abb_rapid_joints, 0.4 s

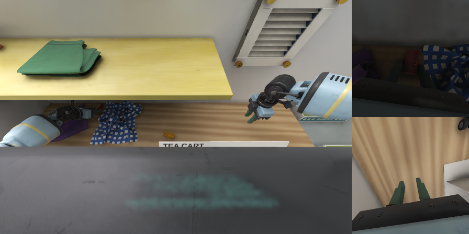R joints 100 63 -108 103 -96 70 -50, 435 -373 122, 0 0 -100, -100 0 0, 31. L joints 43 56 -47 63 -88 25 -32, 565 515 16, 69 -16 -70, -23 -97 0, 43. Torso joints 494. Base. Head 0 57. Camera 114 0 625, 55 0 -84, 0 -100 0
T_ROB_R: MoveAbsJ [100.0,63.5,-107.9,102.6,-96.0,70.0,-49.7], vmax, fine, tool0;
T_ROB_R: g_MoveTo 30.7;
T_ROB_L: MoveAbsJ [43.0,56.4,-47.2,63.2,-87.7,24.7,-32.0], vmax, fine, tool0;
T_ROB_L: g_MoveTo 42.9;
Set_torso [494.3];
Set_base [0.0,0.0,0.0];
Set_head [0.0,57.0];

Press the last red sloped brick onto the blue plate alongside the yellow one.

T_ROB_R: MoveAbsJ [100.1,63.4,-107.9,102.6,-96.0,70.1,-49.7], vmax, fine, tool0;
T_ROB_L: MoveAbsJ [43.4,56.9,-48.0,64.0,-89.5,24.4,-29.7], vmax, fine, tool0;
T_ROB_L: g_MoveTo 12.1;
Set_base [0.0,-0.1,0.0];
Set_head [0.1,56.8];
